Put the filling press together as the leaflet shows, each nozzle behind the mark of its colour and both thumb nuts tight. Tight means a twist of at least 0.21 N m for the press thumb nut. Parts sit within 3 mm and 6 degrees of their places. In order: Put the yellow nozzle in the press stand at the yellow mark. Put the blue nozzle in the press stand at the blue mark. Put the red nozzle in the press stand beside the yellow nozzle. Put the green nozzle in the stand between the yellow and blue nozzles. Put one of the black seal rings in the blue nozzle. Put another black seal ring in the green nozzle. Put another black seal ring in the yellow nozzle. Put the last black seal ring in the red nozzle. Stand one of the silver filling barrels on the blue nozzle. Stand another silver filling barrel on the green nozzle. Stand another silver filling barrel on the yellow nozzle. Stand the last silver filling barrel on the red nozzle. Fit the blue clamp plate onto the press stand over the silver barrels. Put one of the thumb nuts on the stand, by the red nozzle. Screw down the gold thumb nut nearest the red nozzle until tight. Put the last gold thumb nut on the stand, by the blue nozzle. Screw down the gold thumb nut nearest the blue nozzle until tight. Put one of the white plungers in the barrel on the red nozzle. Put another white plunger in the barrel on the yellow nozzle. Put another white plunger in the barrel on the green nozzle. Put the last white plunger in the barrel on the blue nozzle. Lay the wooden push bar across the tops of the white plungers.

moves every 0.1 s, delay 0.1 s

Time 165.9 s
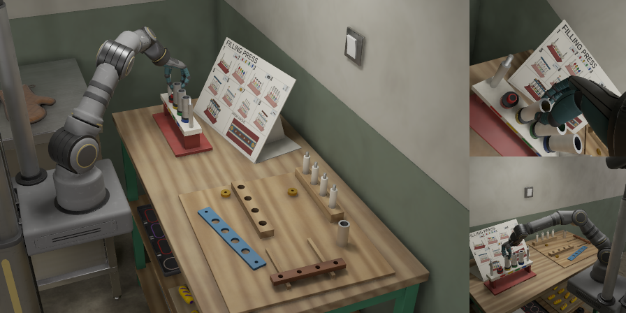C533 R451731716501600501590499544023t513520604i519556606m503556605e421668623

Rt502512498i498491497
hold
hold
hold
hold
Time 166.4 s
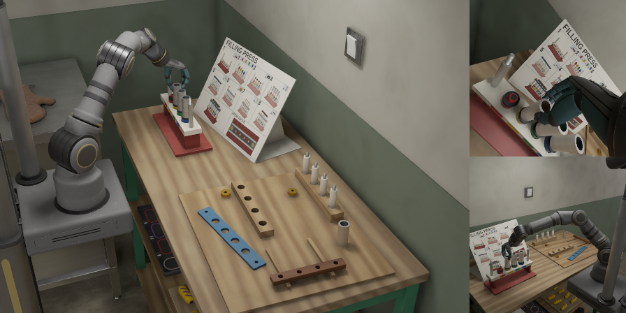C533 R451731717501600501590499544023t513520605i517555605m503556605e421668623

R499500497
hold
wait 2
Rt500506499i500496499m500498499
Rt499500500i500499500m500499500
Rt500499500i500501500m500501500
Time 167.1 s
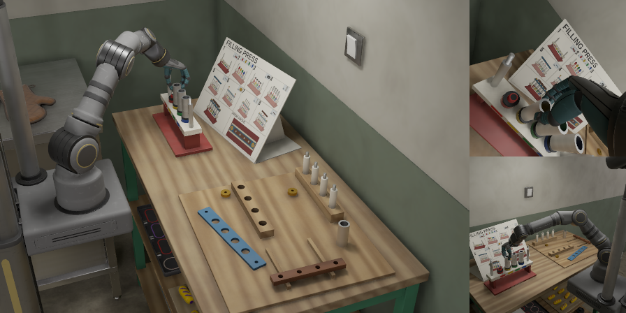C533 R451731716501600501590499544024t513519605i517556606m503556605e421668623

Rt500499500i500502500m500502500
Rt500498500i500502500m500503500
Rt500497500i500503500m500503500
Rt500493500i500508500m500509500
Ri500509500m500509500
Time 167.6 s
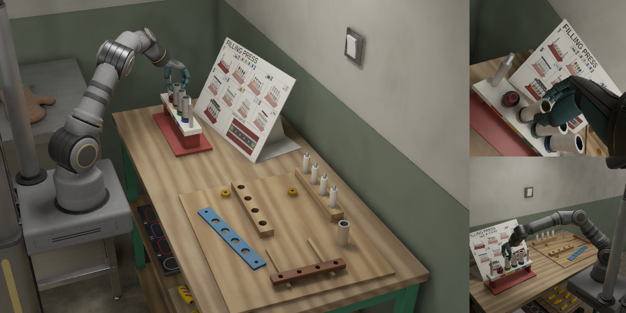C533 R451731716501600501590499544031t513516605i517559606m503559605e421668623

hold
hold
hold
hold
R499494497m501500500
R500483497
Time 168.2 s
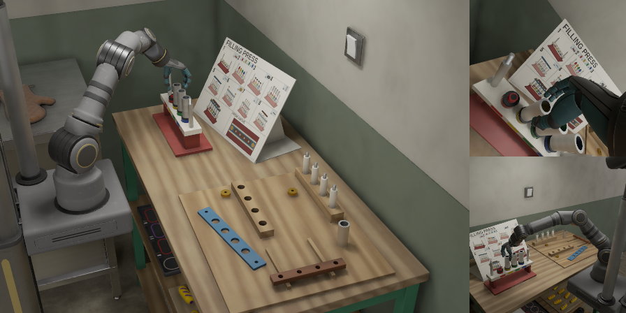C533 R451731716501600501590499544044t513511605i517567606m503567605e421668623

R505471491
R515463481500502500500
R527466467500503500500
R537478456500504500500
R543490449500504500500
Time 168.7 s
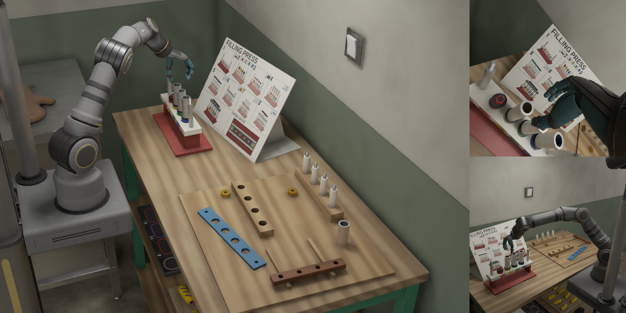C533 R457719710501600501591499542044t513511605i517567606m504567605e421662615

R546499446500504500500
R547504445500504500500e506492474
R547506445500504500500e507494477
R547506445500504500500
R546507444499504500500
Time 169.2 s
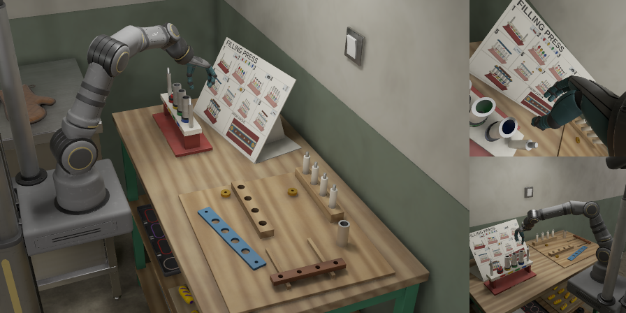C533 R477719688501600501593499537044t513511605i517567606m504567605e421656601

R546510445499504500500
R546514446500504500500
R544522449500504500500
R540532452500505500500
R532542460
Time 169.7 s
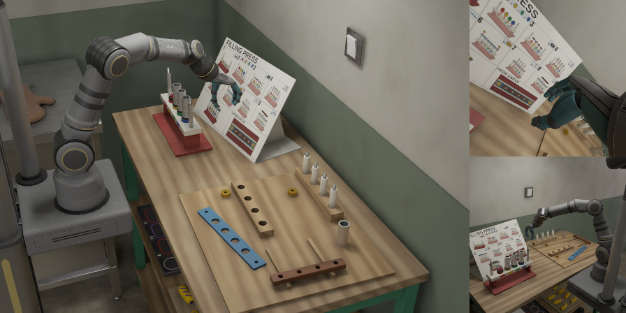C533 R497725666501600501595499531044t513511605i517567606m504567605e424656595

R522548471500503500500
R512542483
R505526492
hold
hold
